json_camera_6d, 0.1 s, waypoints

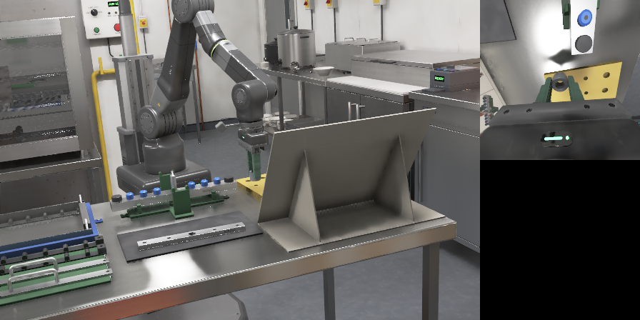R 42 35 1585, 8 96 26, -33 -22 92, 31. Base. Camera 524, -8 -96 -26
{"arm": {"position": [0.042, 0.035, 1.585], "rotation": [-0.941, 0.159, -0.298, -0.329, -0.224, 0.917], "gripper": 0.031}, "base": [0.000, 0.000, 0.000]}

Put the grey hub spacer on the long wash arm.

{"arm": {"position": [-0.028, 0.016, 1.570], "rotation": [-0.939, 0.157, -0.306, -0.335, -0.222, 0.916], "gripper": 0.021}, "base": [0.000, -0.001, 0.000]}
